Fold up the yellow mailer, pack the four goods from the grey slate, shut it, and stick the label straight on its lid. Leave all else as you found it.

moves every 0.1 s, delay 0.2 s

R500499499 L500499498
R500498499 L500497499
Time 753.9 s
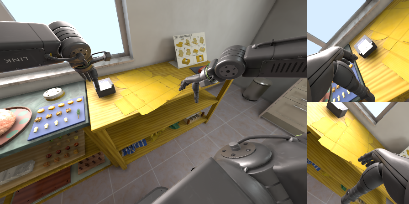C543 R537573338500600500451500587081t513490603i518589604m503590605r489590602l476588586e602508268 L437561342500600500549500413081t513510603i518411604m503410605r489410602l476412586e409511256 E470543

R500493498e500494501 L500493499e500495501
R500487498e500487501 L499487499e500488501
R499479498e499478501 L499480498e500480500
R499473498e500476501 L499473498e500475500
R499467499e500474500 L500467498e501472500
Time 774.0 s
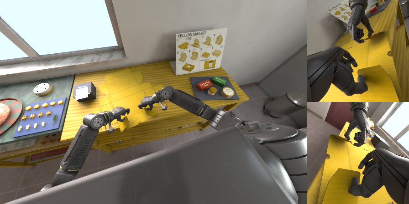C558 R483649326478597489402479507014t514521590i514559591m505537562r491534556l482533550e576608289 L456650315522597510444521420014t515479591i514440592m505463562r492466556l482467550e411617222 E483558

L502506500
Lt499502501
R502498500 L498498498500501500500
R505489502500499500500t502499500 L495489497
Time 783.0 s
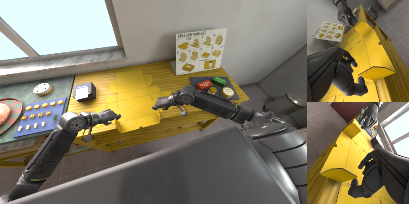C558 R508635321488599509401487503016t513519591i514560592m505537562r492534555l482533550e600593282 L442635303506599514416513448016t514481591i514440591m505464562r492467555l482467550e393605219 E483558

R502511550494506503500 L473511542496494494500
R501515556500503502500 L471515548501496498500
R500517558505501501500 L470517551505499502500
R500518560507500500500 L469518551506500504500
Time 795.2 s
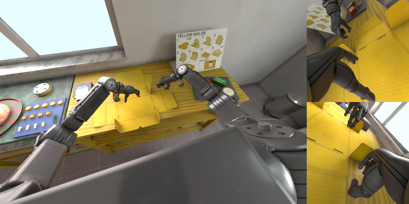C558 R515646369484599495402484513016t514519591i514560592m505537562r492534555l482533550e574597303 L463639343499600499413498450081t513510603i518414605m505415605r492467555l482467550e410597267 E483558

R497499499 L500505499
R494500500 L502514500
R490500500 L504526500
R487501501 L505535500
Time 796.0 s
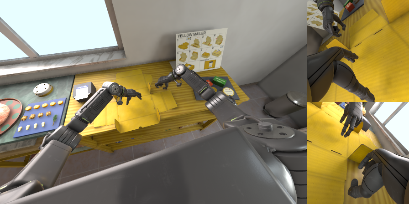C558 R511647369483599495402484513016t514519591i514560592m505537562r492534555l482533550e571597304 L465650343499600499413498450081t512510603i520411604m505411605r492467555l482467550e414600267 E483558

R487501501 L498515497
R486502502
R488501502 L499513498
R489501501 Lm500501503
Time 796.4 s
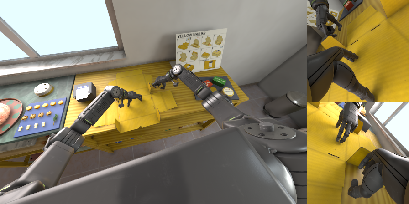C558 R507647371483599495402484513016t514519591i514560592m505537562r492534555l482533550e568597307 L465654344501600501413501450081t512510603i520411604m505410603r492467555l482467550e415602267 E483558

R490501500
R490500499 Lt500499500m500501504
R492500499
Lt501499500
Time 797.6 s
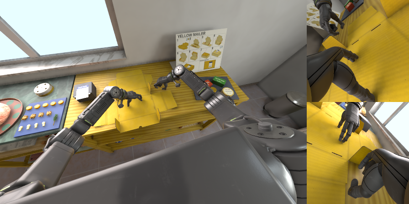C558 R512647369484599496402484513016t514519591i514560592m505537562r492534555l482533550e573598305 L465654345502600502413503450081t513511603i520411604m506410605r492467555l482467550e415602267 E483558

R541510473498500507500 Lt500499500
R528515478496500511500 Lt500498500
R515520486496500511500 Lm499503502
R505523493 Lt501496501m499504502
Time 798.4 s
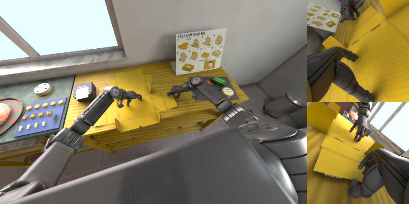C558 R532655355470595493405472514016t514519591i514560592m505537562r492534555l482533550e587601291 L465654345502600502413503450081t513510602i520411604m505409605r492467555l482467550e415602267 E483558

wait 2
Lm499506502
R500501502
R500502503
Lm500507503
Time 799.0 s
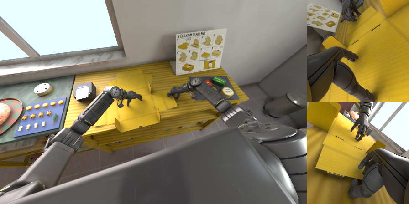C558 R532656355471595493405472514016t514519591i514560592m505537562r492534555l482533550e587601291 L465654345502600502413503450081t513510603i520411604m505409605r492467555l482467550e415602267 E483558

R499502503
hold
hold
Lm500508503
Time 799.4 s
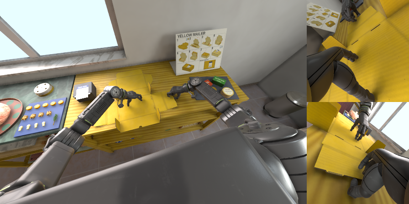C558 R532656356471595493405472514017t515519591i514560592m505537562r492534555l482533550e586601291 L465654345502600502413502450081t513510603i520411604m505409605r492467555l482467550e415602268 E483558

hold
hold
Lm500509504
Rt498501500
hold
hold
Rt498501500
Rt497501500 Lm500509503
Lm500510503
R500502501500499501500
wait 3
Lm500511503
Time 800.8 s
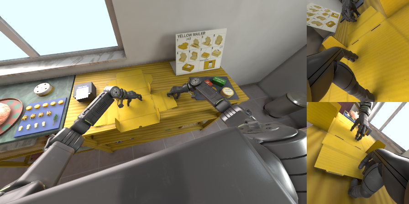C558 R532656356470595493405472514016t514519590i514560592m505537562r492534555l482533550e586601292 L465654345502600502413503450081t513510603i520411604m505409605r492467555l482467550e415602268 E483558

Rt498500500
hold
hold
hold
hold
Lm500511503
hold
Lm500512503
hold
hold
hold
Rt498499500
hold
hold
hold
Lm500513503
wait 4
Rt498500500 Lt500496500
hold
hold
Lt500497501
Lm500513503
hold
Lm500513503
hold
hold
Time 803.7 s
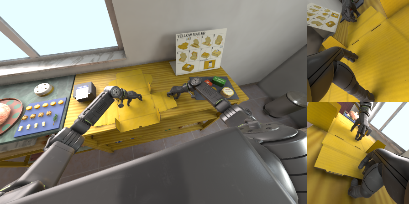C558 R532656356470595492405472513016t514519590i514560592m505537562r492534555l482533550e586601292 L465654345502600502413503450081t513510603i520411604m505410605r492467555l482467550e415602268 E483558

hold
hold
hold
Rt498499501 Lm500513504
hold
hold
hold
Lm500513503
hold
Rt498499500
hold
hold
Lt501497500
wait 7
Rt499499500
Lm501513502
hold
hold
hold
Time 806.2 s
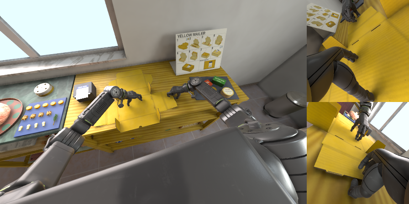C558 R532656356470595493405472513017t514519590i514560592m505537562r492534555l482533550e586601292 L465654345502600502413503450081t513509602i520411604m505410605r492467555l482467550e415602268 E483558

Lm500513503
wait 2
Rt498500501
hold
R500501501 Lt500497501m500513504
R498498500
R495494499
R493486499
R491479498t501500500
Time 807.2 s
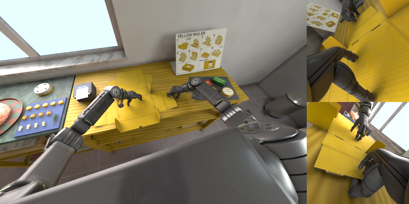C558 R531655356470595492405471513016t513519591i514560592m505537562r492534555l482533550e586601291 L465654345502600502413503450081t513509603i520411604m505411605r492467555l482467550e415602267 E483558

R489472498t502501499
R486468497
R482465496
R478464494499501500500t502502499
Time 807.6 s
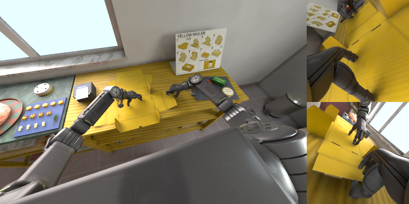C558 R528647355470595493405471513017t513518591i514560592m505537562r492534555l482533550e589599291 L465654345502600502413503450081t513509603i520411604m505411605r492467555l482467550e414602267 E483558

R474464493e507490504
R470465492 Lt499497500
R466468491t502501500 Lm500512503
R462472490
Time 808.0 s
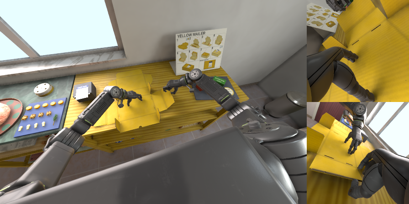C558 R522636353471595492405472514017t513519590i514560592m505537562r492534555l482533550e591596291 L465654345502600502413503450081t513509603i520411604m505411605r492467555l482467550e415602267 E483558

R459477490t502501500
R457482489
R455487489
R455492488 Lm500512503
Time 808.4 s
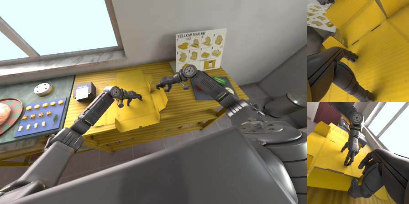C558 R510627350471595492405472514016t514519590i514560592m505537562r492534555l482533550e590595294 L465654345502600502413503450081t513509602i520411604m505410605r492467555l482467550e415602267 E483558

R459496490
R466498492
R478500495t500500501
R491500498
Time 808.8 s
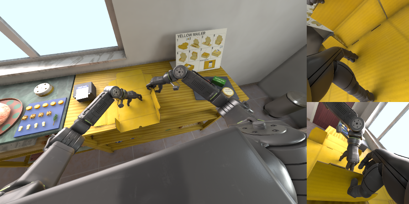C558 R494624346471595492405472514016t515519590i514560592m505537562r492534555l482533550e582598298 L465654345502600502413503450081t513509602i520411604m505410605r492467555l482467550e415602267 E483558

R507501503t499500501
R523501507
R540502512
R552503515 Lm499512503
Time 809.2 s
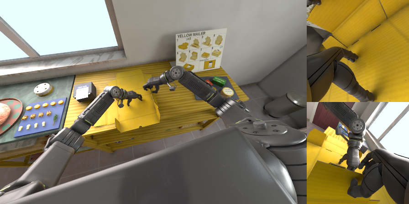C558 R495624346470595492405472514016t514519591i514560592m505536562r492534555l482533550e583598298 L465654345502600502413503450081t513509602i520411604m505410605r492467555l482467550e415602267 E483558

R557505516
R555506513501500500500
R545504500504500498500t500500499
R535503484509502496500
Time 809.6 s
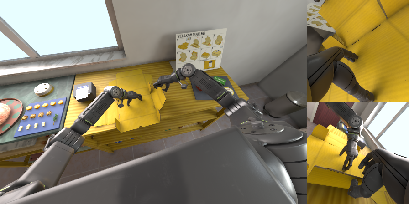C558 R512625350470595493405471514016t514519591i514560592m505537562r492534555l482533550e591594294 L465654345502600502413503450081t513509602i520411604m505410605r492467555l482467550e415602267 E483558

R528501466514503493500e547472465
R524501452518504492500e552459460
R516504443520504493500
R505509438521503494500
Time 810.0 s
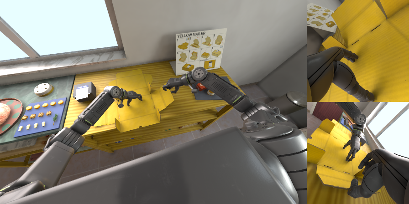C558 R523626344475597504404474514016t514519590i514560592m505537562r492534555l482533550e600590287 L465654345502600502413503450081t513509602i520411604m505410605r492467555l482467550e415602267 E483558

R490514436520502497500
R476517436519501500500e507514457
R466519440518501502500e489552440 Lm500511504
R461521447519502502500
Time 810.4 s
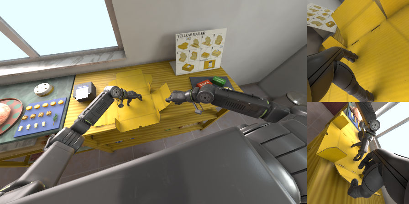C558 R524629325482594528403478512016t514519590i514560592m505537562r492534555l482533550e615575275 L465654345502600502413503450081t512509602i520411604m505410605r492467555l482467550e415602268 E483558

R456522455519503501500 Lt500498501m500511504
R450522462519504501500
R444521469519504501500
R442520474518503501500 Lm501511503
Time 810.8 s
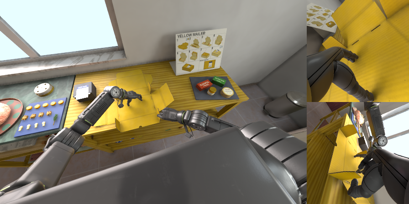C558 R509636306481584551404473509016t514519590i514560592m505537562r492534555l482533550e603600247 L465654345502600503413503450081t512508603i520411604m505410606r492467555l482467550e415602268 E483558

R449516480516502501500 Lt501498500
R460512486512501501500 Lm501511502
R476507492
R489504497503500500500
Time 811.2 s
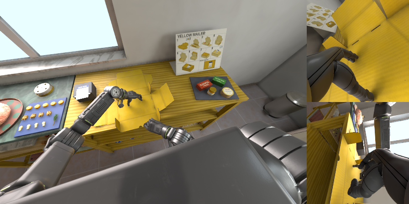C558 R493641299482573565405471507016t514519590i514560592m505537562r492534555l482533550e587611231 L465654345502600502414503450081t513508603i520411604m505410606r492467555l482467550e415602268 E483558

hold
hold
hold
hold
Lm501512503
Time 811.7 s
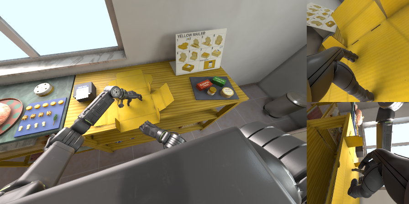C558 R489643298482571569405470506016t514519590i514560592m505537562r492534555l482533550e580613226 L465654345501600502413502450081t513508603i520411604m505410605r492467555l482467550e415602268 E483558

hold
hold
hold
hold
Lt501498500
hold
hold
Lm500513503
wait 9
Lm500514503
hold
hold
hold
hold
hold
hold
hold
hold
Rt500500501i500501501 Lm501514503
Rt500497506i500505507m500500507r500499503
Rt500487512i500516513m499508525r499499516l501498509
Rt500477513i502524512m498531540r498518540l500505529
Rt500475508i503522506m498551535r497547544l496530540 Lm500515503
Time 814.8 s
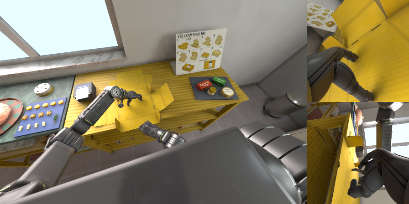C558 R489643298482571569405470506023t514516596i514566599m505536570r492532560l482532552e580613226 L465654345502600502413502450081t513508602i520411604m505410605r492467555l482467550e415602268 E483558

Rt499483502i503513500m499546519r498552531l493554528
Rt499491499i503505499m500525504r499542509l494550509
Rm500510499r500517499
Rr500509498l500510495
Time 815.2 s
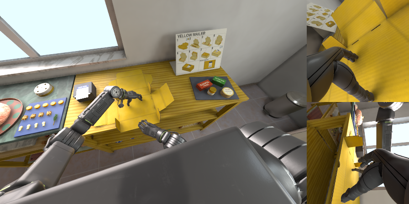C558 R489643298482571569405470506081t514491604i517588605m503586606r489581604l476577591e580613226 L465654345502600502413503450081t513508602i520411604m505410605r492467555l482467550e415602268 E483558

Rl500504498
hold
Rl500502499
hold
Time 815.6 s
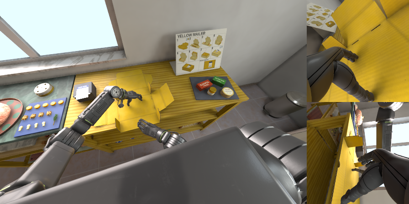C558 R489643298482571569405470506081t513490603i518589604m503589605r489590602l476586587e580613226 L465654345502600502413503450081t513508602i520411604m505410605r492467555l482467550e415602268 E483558

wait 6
Lm500515504
Lt502498501
hold
Lm501516503
hold
hold
hold
R499500501 Lt501498500m500515503
hold
Lm500514503
Lt501497501
hold
hold
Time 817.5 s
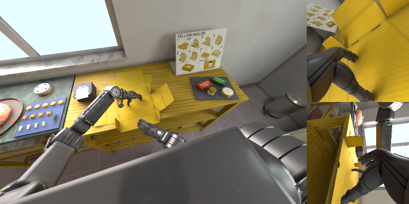C558 R489642298482571569405470506081t513490603i518589604m503589605r489590602l476588586e580613226 L465654345502600502413503450081t513509603i520411604m505411606r492467555l482467550e415602268 E483558

Lm500514502
hold
hold
Lt501498500
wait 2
Lt501497501m501514503
R500504503
R499514505
R498526509
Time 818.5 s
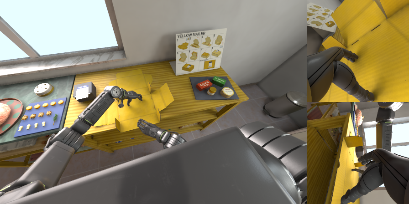C558 R489642298482571569405470506081t513490603i518589604m503589605r489590602l476588586e580613226 L465654345501600502413502450081t513509602i520411604m505410605r492467555l482467550e415602268 E483558

R497535512
R496535515 Lt501498500
R495524519
R494512521
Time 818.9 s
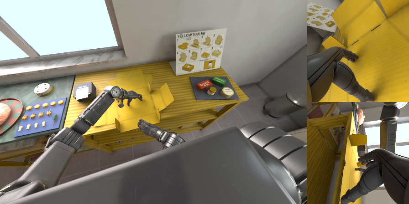C558 R489649300482571569405470506081t513490603i518589604m503589605r489590602l476588586e579614228 L465654345501600502413502450081t513509603i520411604m505410605r492467555l482467550e415602268 E483558

R494502521499500500500 Lt501497501
R495496518497501498500 Lm500514504
R496490514492502495500t499500500
R496485512488503492500
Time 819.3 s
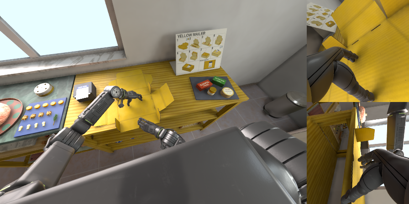C558 R487655306482571568405470506081t513490603i518589604m503589605r489590602l476588586e577617234 L465654345501600502413502450081t513509602i520411604m506410605r492467555l482467550e415602268 E483558

R496484512484504489500t493503501 Lt501498500
R495485514482505487500t491506502e475513524
R495487515481505486500t489507502e468514528
R494487517480505485500t488509502e463514532 Lm502515503
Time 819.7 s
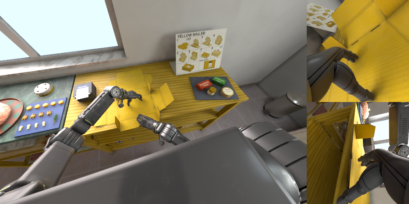C558 R486652309490579560403478512081t519484602i518589604m503589605r489590602l476588586e574619240 L465654346502600502414503450081t513508603i520411604m504410606r492467555l482467550e415602268 E483558

R494488518480504485500t487510503e462511538
R494490519480504486500t486512503e466507547 Lm503515502
R491490518482503488500t487512503e489496575
R491493518483503489500t487514503e518473615
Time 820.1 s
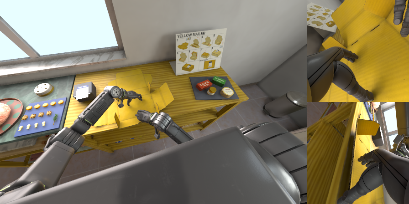C558 R485648313509592539403500522081t517484601i518589604m503589605r489590602l476588586e560624252 L465654346502600503414503450081t513507603i520411604m504409606r492467555l482467550e415602268 E483558

R495498519483503488500t490515503e528450634 Lt502499500
R500503522481505486500t493515504e518436625
R502505523480506485500t496516504e499437596 Lt503498501m504514503
R501506522479507485500t498514504e486446570
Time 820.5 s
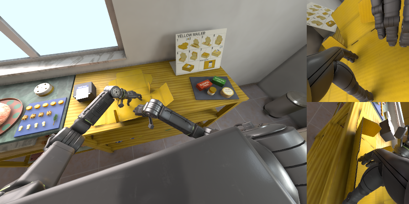C558 R482645317522595520404517524081t507486602i518589604m503589605r489590602l476588586e565613290 L465654345501600502414502450081t512508602i520411604m504411605r492467555l482467550e415602268 E483558

R500509519480506486500t499514503e482459548
R500513515482505489500t500513503e481471532
R500516511487503493500t502513504e486482519
R501518506t503512504e492490509
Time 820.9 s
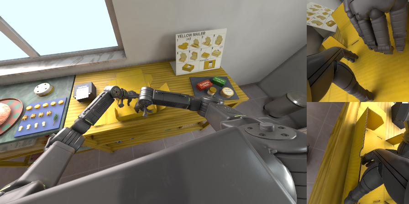C558 R483646323540592497411539525081t506490602i518589604m503589605r489590602l476588586e559597310 L465654346501600502414502449081t513508603i520411604m505411605r492467555l482467550e415602268 E483558

R501516504e497496504 Lt503499500
R501514503498500500500t497514504 Lm504514503
Rt496516504m500502501
Rm500503501 Lt504500500
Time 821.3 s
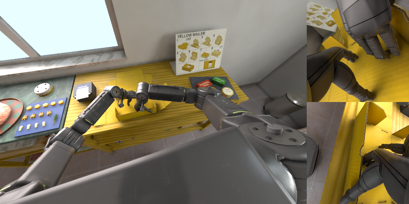C558 R483649324543590489414545524081t514487602i518589604m503588605r489590602l476588586e557594313 L465654346501600502414502449081t512507603i520411604m504410605r492467555l482467550e415602269 E483558

R503513503t495518504m500504501 Lm505515503
Rm500505501
Rt494518504m500506501
Rm500507501
Rt493516503m500508501 Lm506515502
hold
